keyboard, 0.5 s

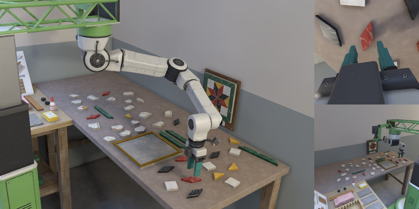R 197 838 1253, 0 100 0, -41 0 91, 47. Base. Camera 897, 2 40 92, 100 -5 0

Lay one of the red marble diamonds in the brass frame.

> a6 f28 s2 e1
